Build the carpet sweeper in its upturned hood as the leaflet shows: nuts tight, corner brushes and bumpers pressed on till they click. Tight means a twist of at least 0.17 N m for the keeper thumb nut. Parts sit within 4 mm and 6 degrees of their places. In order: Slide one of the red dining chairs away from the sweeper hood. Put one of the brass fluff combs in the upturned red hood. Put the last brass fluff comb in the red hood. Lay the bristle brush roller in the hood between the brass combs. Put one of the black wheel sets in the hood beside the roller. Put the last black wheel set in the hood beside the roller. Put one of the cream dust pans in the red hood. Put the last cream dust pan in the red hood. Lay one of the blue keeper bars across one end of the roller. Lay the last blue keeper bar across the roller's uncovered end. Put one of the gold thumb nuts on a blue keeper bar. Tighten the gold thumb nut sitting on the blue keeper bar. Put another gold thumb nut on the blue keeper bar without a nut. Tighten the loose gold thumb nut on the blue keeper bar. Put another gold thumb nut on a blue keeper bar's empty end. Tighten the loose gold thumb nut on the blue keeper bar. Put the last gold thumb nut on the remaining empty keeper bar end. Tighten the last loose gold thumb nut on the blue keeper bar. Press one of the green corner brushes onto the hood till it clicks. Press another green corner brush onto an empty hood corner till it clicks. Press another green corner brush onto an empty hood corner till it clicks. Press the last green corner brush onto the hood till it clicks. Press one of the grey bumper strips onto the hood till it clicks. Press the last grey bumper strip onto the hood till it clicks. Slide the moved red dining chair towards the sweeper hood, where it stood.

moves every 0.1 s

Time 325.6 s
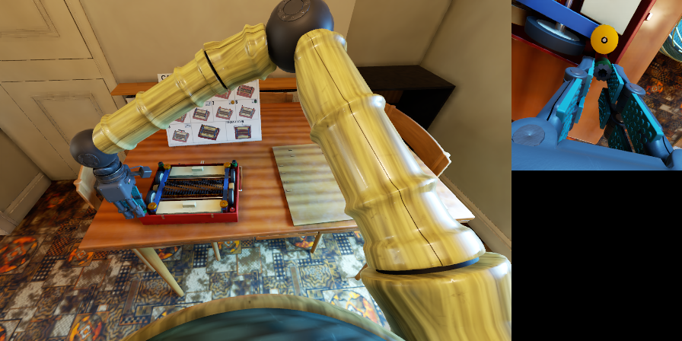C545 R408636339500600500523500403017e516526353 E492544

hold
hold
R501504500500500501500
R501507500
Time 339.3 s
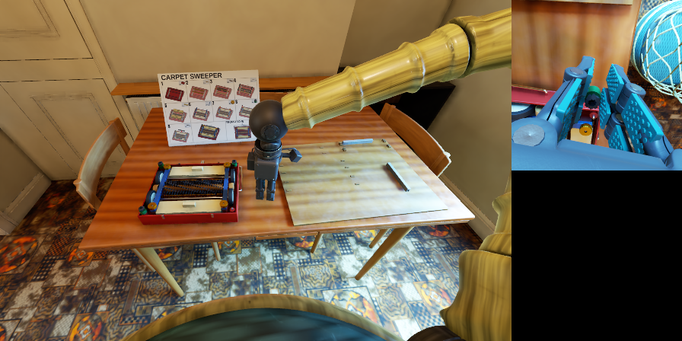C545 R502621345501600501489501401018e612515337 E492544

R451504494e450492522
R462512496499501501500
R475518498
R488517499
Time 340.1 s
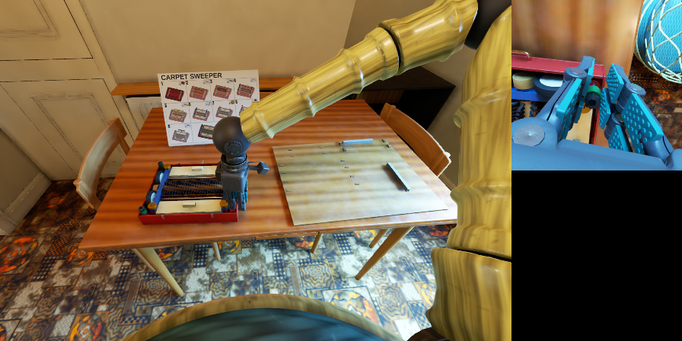C545 R485630343500600500488500401018e591514347 E492544

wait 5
R499501499
R498503499501499501500
R498504499
R499505499e500505503
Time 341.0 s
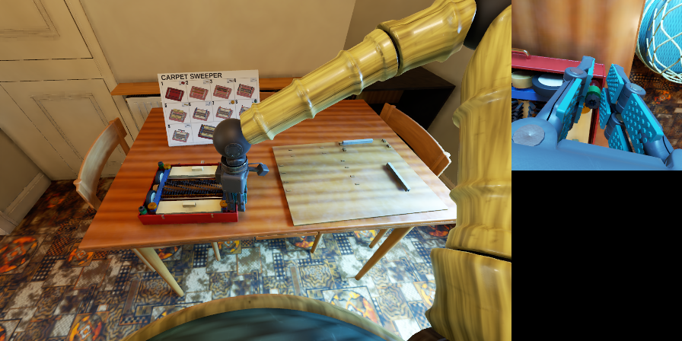C545 R485631343500600501489501401018e591515347 E492544

R500507500
R500508500
R499508500
R499507500
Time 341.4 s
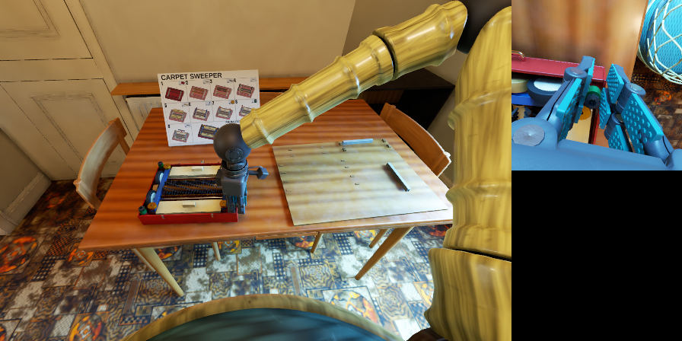C545 R485634343500600501489501401018e590517349 E492544

R500507500
R500509500
R500510500
R500511500
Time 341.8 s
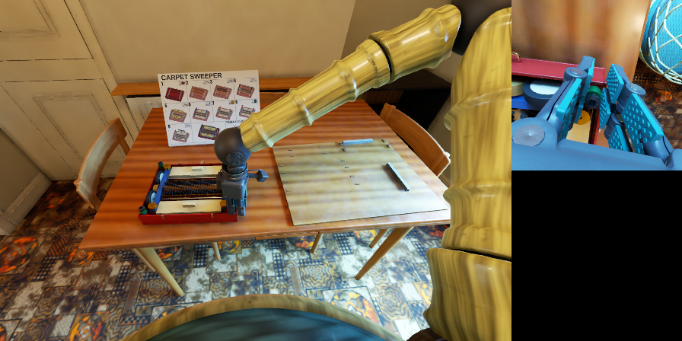C545 R484636343499600501489501401018e589517350 E492544

R501512500e497508505
R501511500
R501506500
R501501500
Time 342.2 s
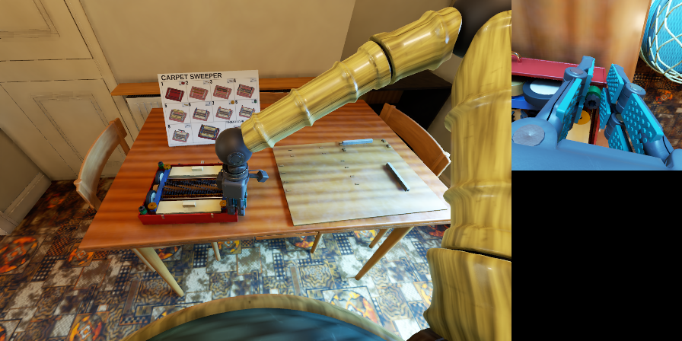C545 R484636343498600501489501401018e590518350 E492544

R501499500
R501497500
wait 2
R500500500
hold
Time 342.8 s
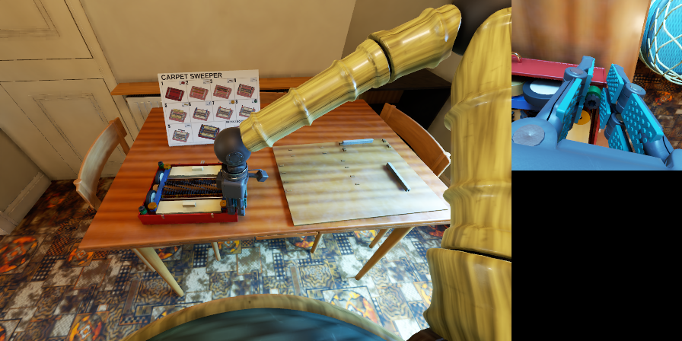C545 R484636343499600501489501401018e589517350 E492544

hold
hold
R500500500
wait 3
R500500500500500500510
R500500500500500500507
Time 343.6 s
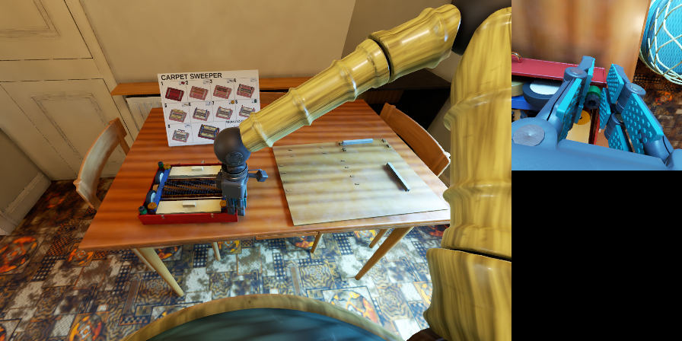C545 R484636343499600501489501401020e589517350 E492544

hold
hold
R500498500
R500489500
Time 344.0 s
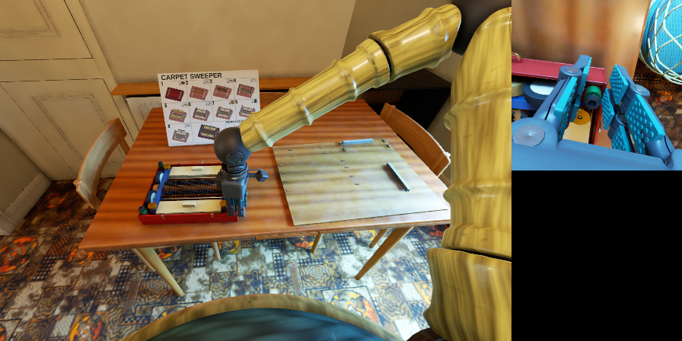C545 R485636343499600501489501401025e589517349 E492544

R503480502
R513476509500498500503e523495488
R524477518500497500500e535501486
R534485526500498500500e541506485
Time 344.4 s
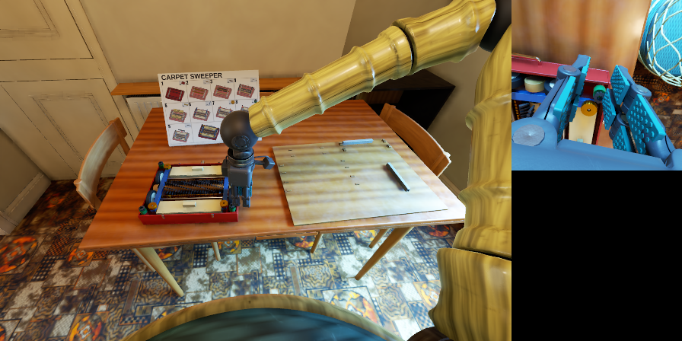C545 R490626347499600501491501400028e599515344 E492544

R540493531500498499500e542511485
R542499533500498499500e541514485
R543501533500498499503e538515485
R543502534500497499500e536516485
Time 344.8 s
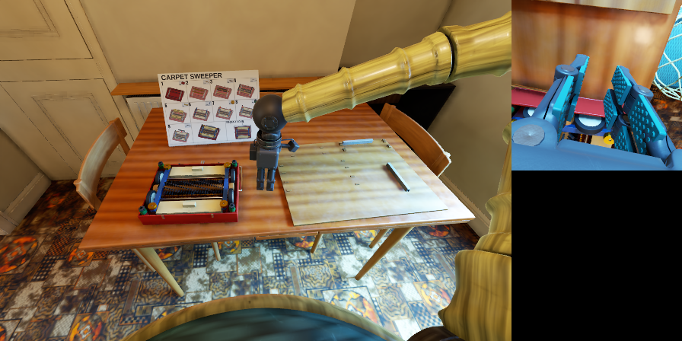C545 R508625361499600500494500400031e618521338 E492544

R542502533e533515484
R542502533501498499500e530514484
R543501533501497499503e527513485
R543501534e525513486
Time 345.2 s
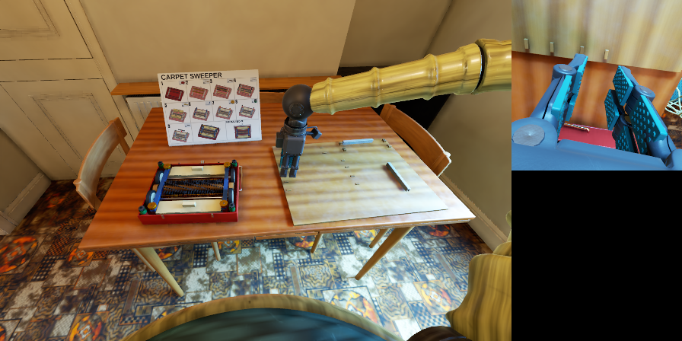C545 R526625376499600500498500400034e632528331 E492544

R542501534501498499500e522513487
R543502533501498499500e519513488
R543501533501498499500e517512489
R542501533500497499500e515511490
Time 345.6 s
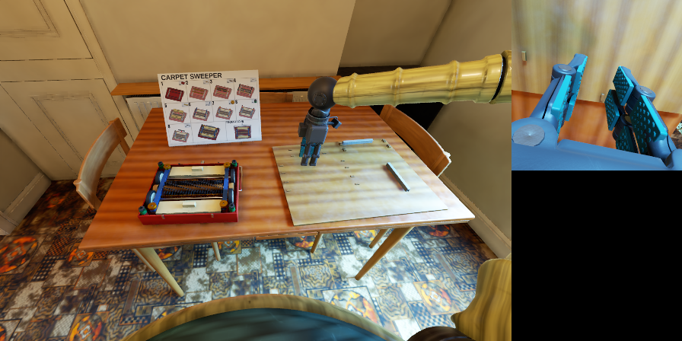C545 R545626391499600500501500400034e641534325 E492544

R542502533500497499504e512510492
R542502534501498499500e511510493
R543501534501498499505e509510495
R543501533501498499500e506509497
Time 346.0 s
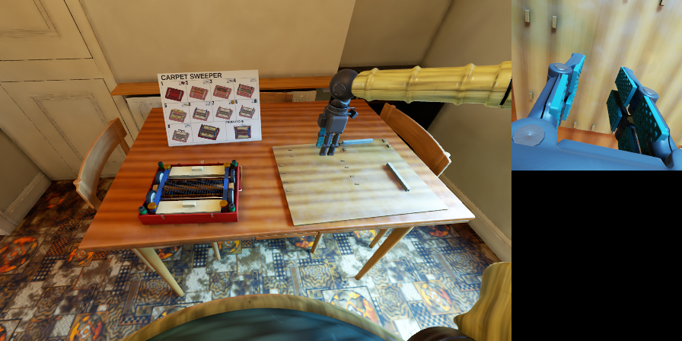C545 R564626406499600500506500400039e646539322 E492544

R542501533501498499500e505508498
R542501533501498499500e502507501
R542501533501498499500e500506503
R542501533501498499500e499508505
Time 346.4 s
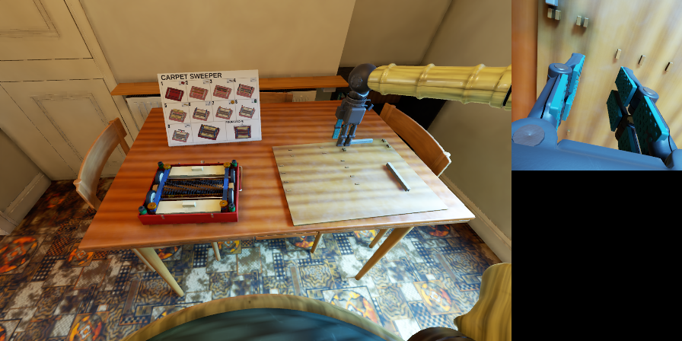C545 R583627421500600500509500400039e648542322 E492544

R542501533501497499504
R541502533
R540503532501498499500
R535505529e493508511
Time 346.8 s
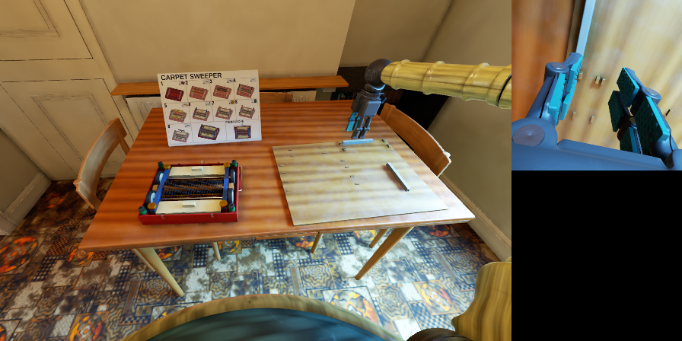C545 R601628435499600500512500401043e646545326 E492544

R528508523501498499500e494511511
R517509514e495506508
R506508506e497503505
R500504502e499502502
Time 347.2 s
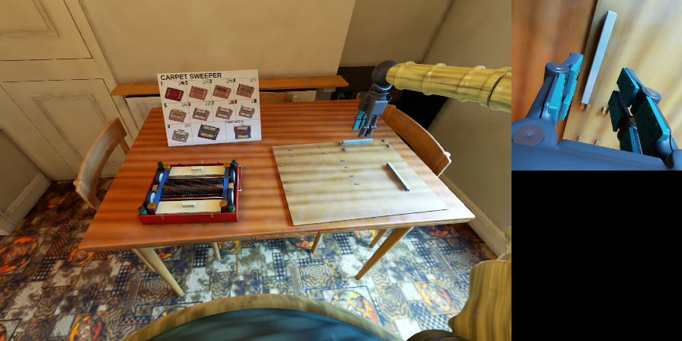C545 R609632442500600500514500401043e643548329 E492544

hold
hold
R499499500500500500500
hold
R499500500500500500491
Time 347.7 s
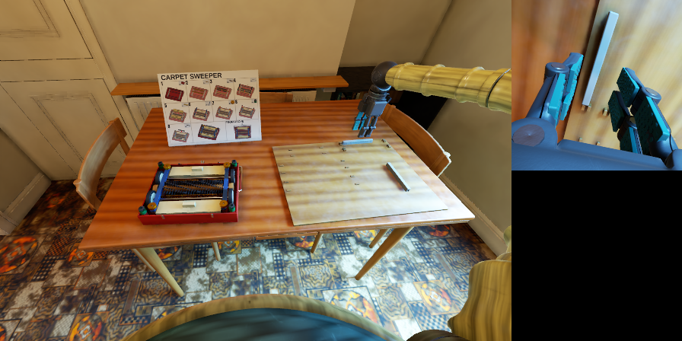C545 R609632443500600500514500401043e643549329 E492544

R500505500
R500511500500500500481
R500515500
R500516500
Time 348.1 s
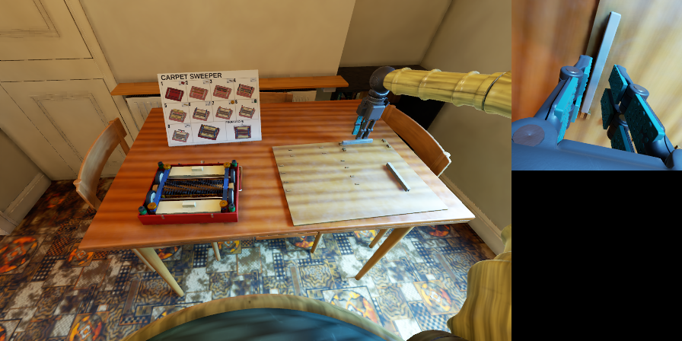C545 R610637443500600500514500401024e643550330 E492544

R500516499
R499514499
R499511500
R499507500
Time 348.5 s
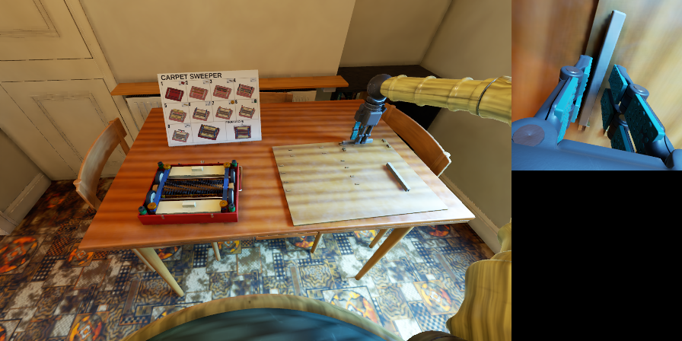C545 R610644443500600500514500401024e643552331 E492544

R499503499
hold
hold
R500500500500500500476
hold
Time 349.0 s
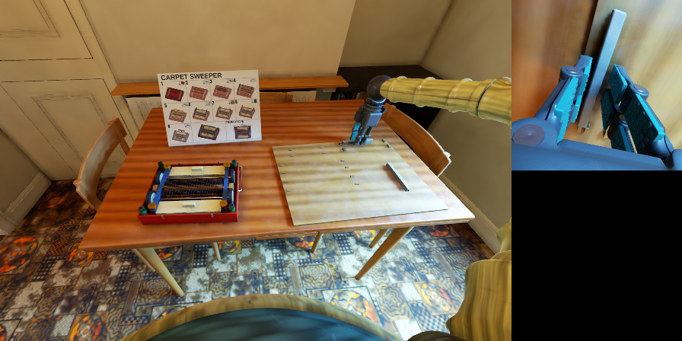C545 R610644443500600500514500401024e643552331 E492544

hold
hold
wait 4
R499498499
hold
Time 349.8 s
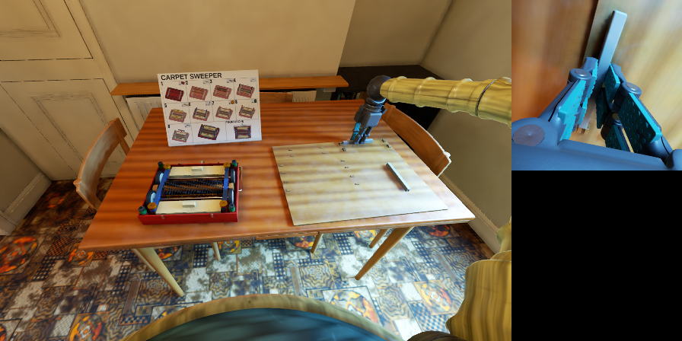C545 R610644443500600500514500401011e643552331 E492544

hold
R499498500
R499491500e501500499
R497483499e501497499
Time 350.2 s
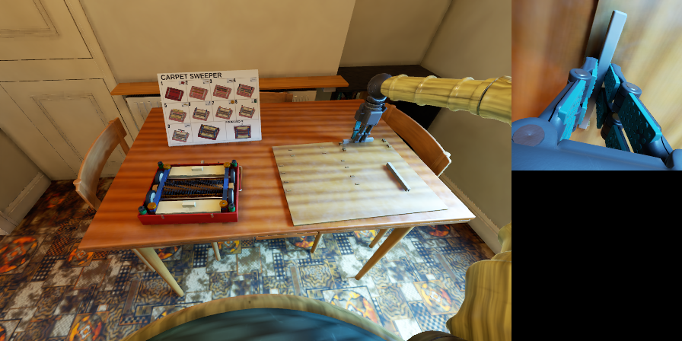C545 R609642442500600500514500401011e643552331 E492544

R486476496500501500500e500490497
R472472493e498487498
R460477489
R453486487
